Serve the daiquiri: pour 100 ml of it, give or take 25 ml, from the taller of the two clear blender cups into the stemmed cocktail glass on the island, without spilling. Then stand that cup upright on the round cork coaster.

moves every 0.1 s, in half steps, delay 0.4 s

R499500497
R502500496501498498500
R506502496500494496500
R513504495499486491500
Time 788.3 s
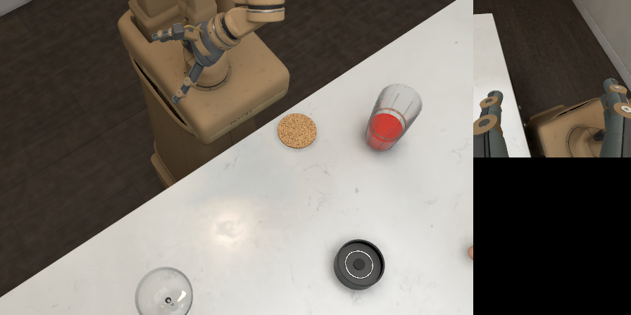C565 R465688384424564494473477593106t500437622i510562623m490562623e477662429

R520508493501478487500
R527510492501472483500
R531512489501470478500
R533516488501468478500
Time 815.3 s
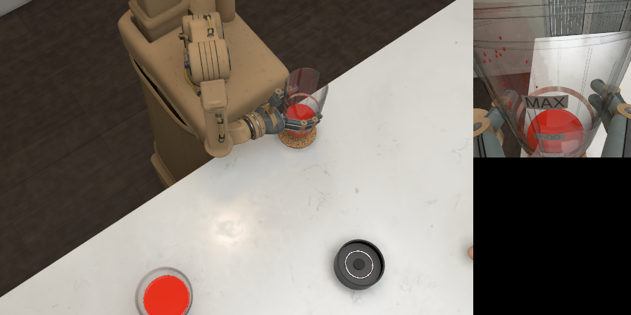C565 R534744397585516550550500414080t500454622i510549623m490548623e483684384

hold
R499504497
R497510497498498499500
R497514497
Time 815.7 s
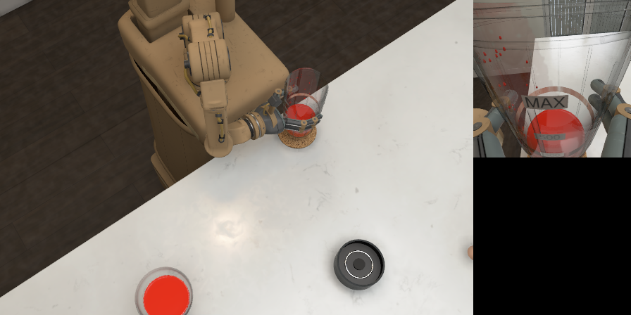C565 R534744397585516550550500414080t500454622i510549623m490548623e483684384

R497518497
R499518497
R499514497
R498510499
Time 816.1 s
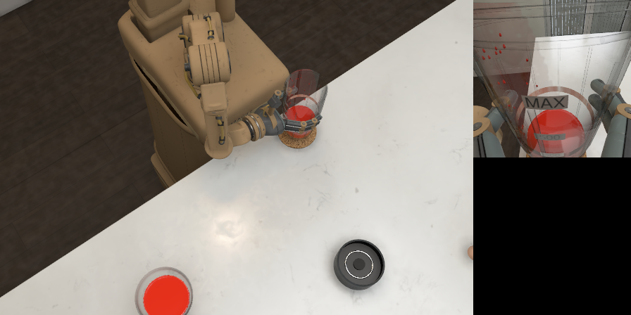C565 R534746397585516550551499414080t500454622i510549623m490548623e484685384

R498506499
hold
hold
hold
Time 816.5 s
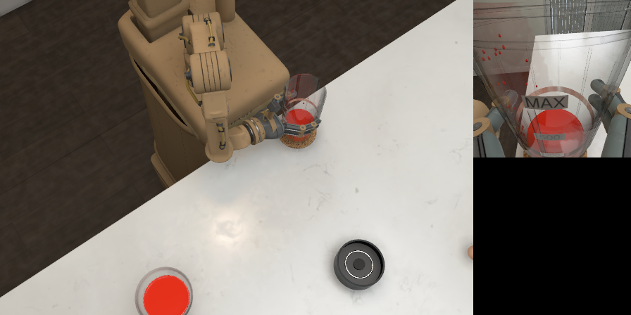C565 R534749397585516550551499414080t500454622i510549623m490548623e484689381

Rt500521499i500483500m500483500
R499500497t500501500i500500501m500500501
Rt500499500i500501500m500501500
R497498497t500498500i500501500m500501500
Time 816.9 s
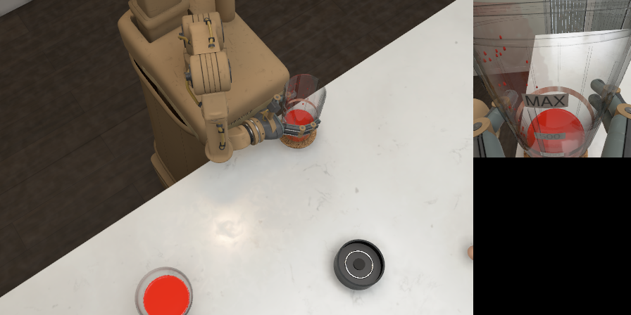C565 R534750397585516550551500414080t500454622i510549623m490548623e484689381

Rt500498500i500501500m500501500
R497498497t500498500i500502500m500502500
Rt500490500i500509500m500509500
R497498497t500488500i500511500m500511500
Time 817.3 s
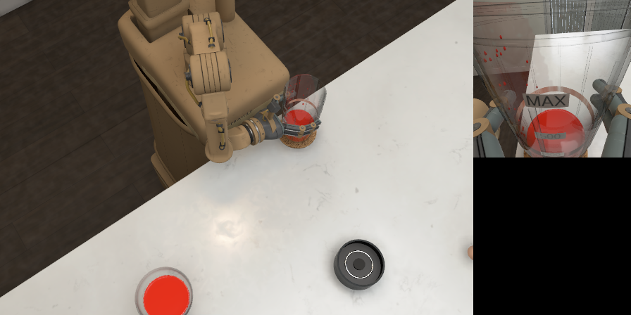C565 R534750397585516550551500414085t500452622i510551623m490550623e484689381

R497498497t500488500
R495500496
R488500493
R478498486
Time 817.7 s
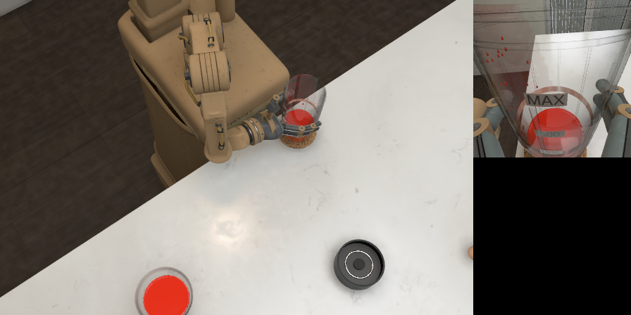C565 R534749396585516550551499414096t500445622i510557623m490556624e483689381

R460492476
R445486466499500502500
R440476463496500509500
R443466465490500518500
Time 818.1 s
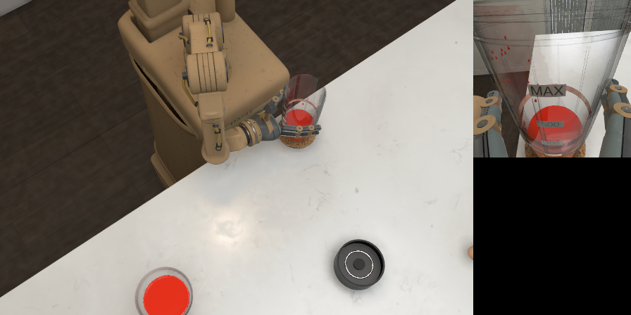C565 R532749395585516550551499414106t500436622i510563623m490563623e482689381

R455462472485500524500
R469460480483500530500
R480458487482500532500
R485454489484498528500
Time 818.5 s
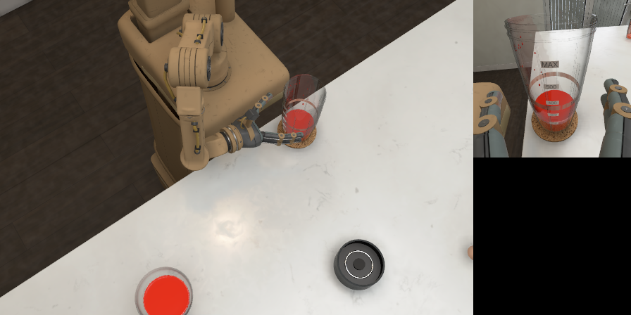C565 R519744388584524549551500414106t500436622i510563623m490563623e473684385

R489446491485498524500
R492444494490500519500
R495456496495500511500
R499472497
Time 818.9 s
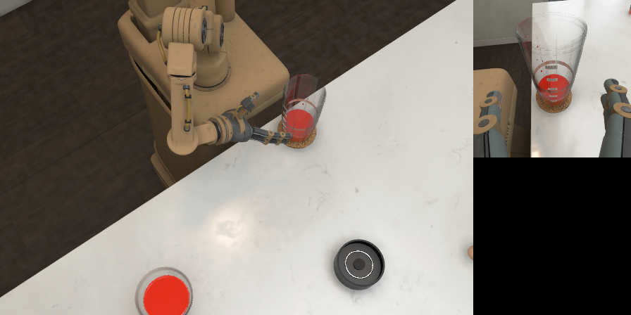C565 R513735384575548544551500414106t500436622i510563623m490563623e474672398

R499486497
hold
hold
hold
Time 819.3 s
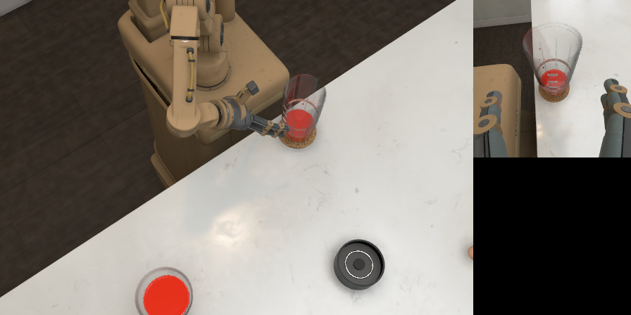C565 R512726384570558541551500414106t500436622i510563623m490563623e475667406

hold
hold
hold
hold
